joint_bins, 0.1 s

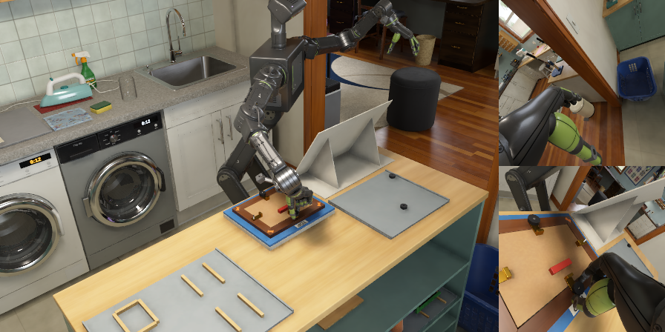R joints 75 87 -100 48 136 -94 -131, 262 -635 62, 1 -1 -100, 9 100 -1, 14, tips 14 26 124, 16 67 126, 7 44 70, -10 40 61, -22 41 55. L joints 75 56 -36 101 66 -101 29, 509 337 331, 0 0 -100, -100 0 0, 96, tips 15 12 123, 21 -106 124, 4 -106 125, -13 -107 122, -28 -104 102. Torso joints 464. Base. Camera 629 -1969 1061, -32 80 -50, 94 34 -6

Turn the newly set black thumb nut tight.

130 121 130 127 107 116 98 38 128 128 128 128 128 128 128 127 128 128 128 129 128 128 128 128 128 128 128 128 128 128 255 128 128 128 128 128 128 128 128 128 128 128 128 128 128 128 128 128 128 128
